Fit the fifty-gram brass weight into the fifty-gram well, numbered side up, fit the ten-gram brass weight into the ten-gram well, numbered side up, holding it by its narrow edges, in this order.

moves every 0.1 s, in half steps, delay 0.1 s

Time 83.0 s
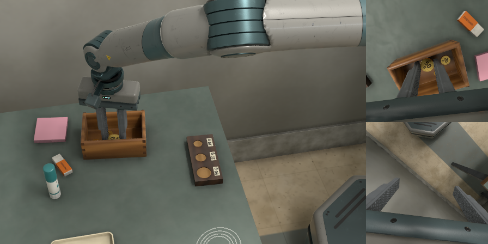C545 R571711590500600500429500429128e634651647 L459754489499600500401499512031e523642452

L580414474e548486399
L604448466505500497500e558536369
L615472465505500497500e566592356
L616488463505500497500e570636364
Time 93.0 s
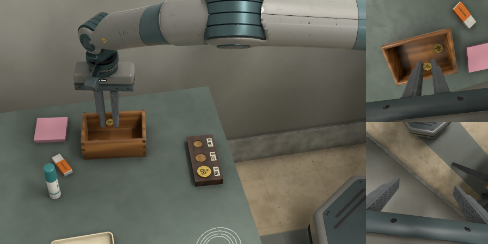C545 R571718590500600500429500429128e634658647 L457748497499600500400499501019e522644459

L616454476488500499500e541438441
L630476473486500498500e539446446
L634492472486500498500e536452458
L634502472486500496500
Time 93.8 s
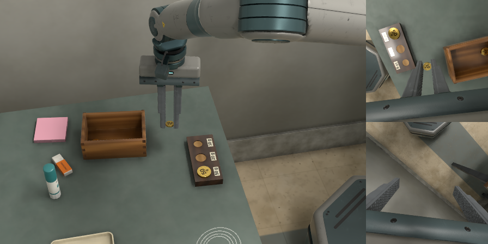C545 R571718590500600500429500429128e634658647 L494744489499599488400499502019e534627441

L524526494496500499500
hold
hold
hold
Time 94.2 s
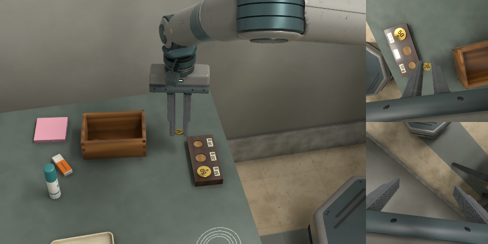C545 R571718590500600500429500429128e634658647 L497748488500599485400500502019e534627442

hold
hold
L518508501
L537516500
L554526500
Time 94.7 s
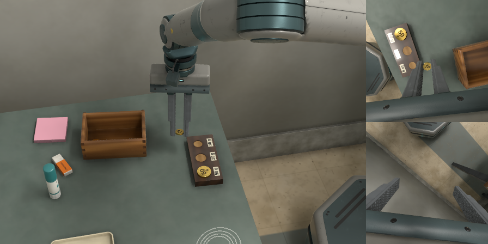C545 R571718590500600500429500429128e634658647 L498748488500599485400500502019e534627442

L560530502e496502507
L551534501e491508512
L537534502e488512513
L521528499e489514509
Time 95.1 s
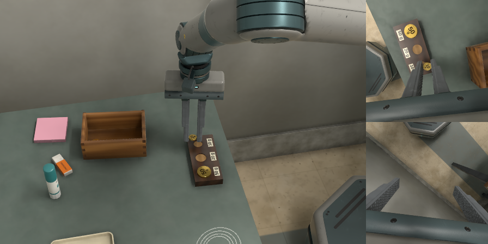C545 R571718590500600500429500429128e634658647 L506753488499599485400500502019e534627443

L511518499
L504508499
hold
L503498503502500501500
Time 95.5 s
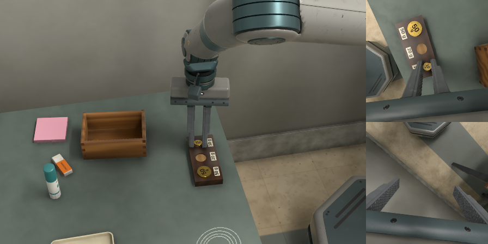C545 R571718590500600500429500429128e634658647 L509757488500599485400500502019e532629444

L503498503506500502500
L501500502518500501500
L502502501529500500500
L502504499527500499500
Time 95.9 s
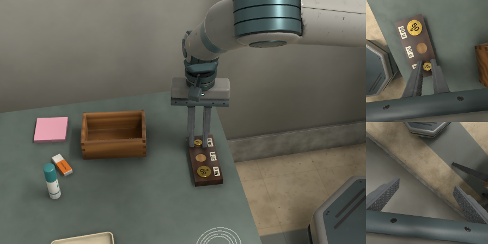C545 R571718591500600500429500429128e634658647 L509758489500599488400500502019e533630441

hold
L502498501504500501500
L504498501
hold
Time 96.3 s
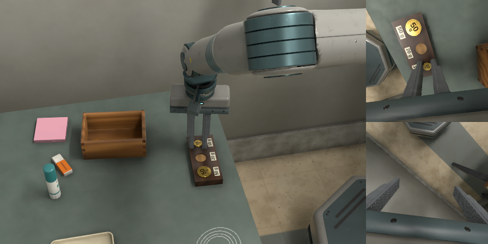C545 R571718590500600500429500429128e634658647 L509758488500600501400500502019e537634431

hold
L502498499500500500510
L502498499500500500508
hold
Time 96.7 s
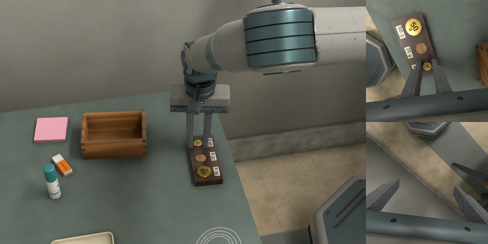C545 R571718590500600500429500429128e634658647 L509758489500600500400500502029e537634431

hold
L502484501
L502462501
L502428501
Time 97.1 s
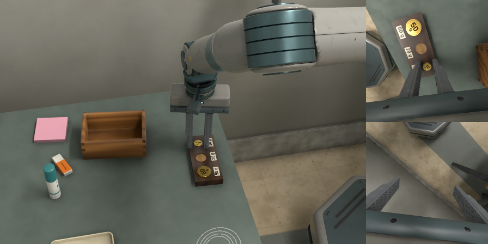C545 R571718590500600500429500429128e634658647 L509758489500600500400500502027e537634431

L504396499
L504378499500500500540e542430489
L504380499500500500540e544432491
L504398499500500500540
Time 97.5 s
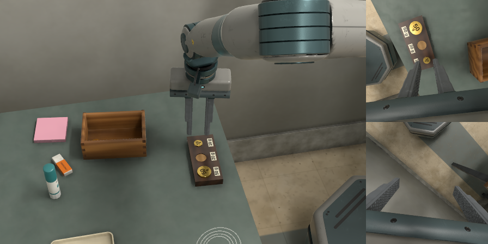C545 R571718590500600500429500429128e634658647 L509744489500600500400500502044e542626429

L504422499500500500540
L502446501500500500540
L502470499498500499520
hold
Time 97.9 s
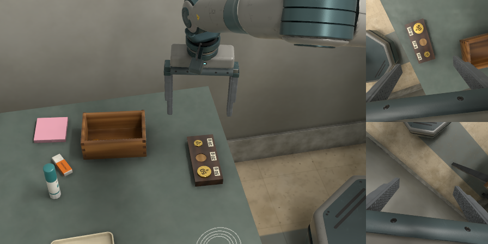C545 R571718590500600500429500429128e634658647 L509730489499600500400499502124e549618427

hold
hold
hold
hold
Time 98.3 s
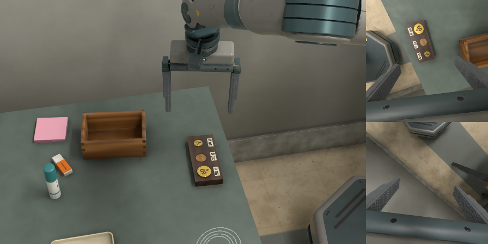C545 R571718590500600500429500429128e634658647 L509728489500600499400500502128e549617427

hold
hold
hold
hold
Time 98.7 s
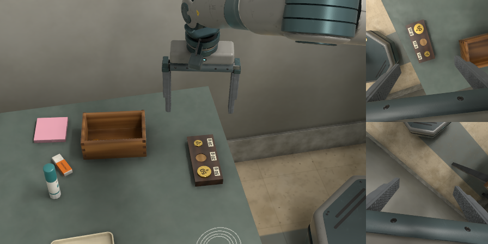C545 R571718590500600500429500429128e634658647 L509728489500600499400500502128e549617427

hold
hold
hold
hold
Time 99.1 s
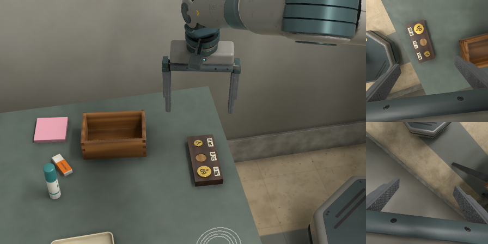C545 R571718590500600500429500429128e634658647 L509728489500600499400500502128e549617427

done
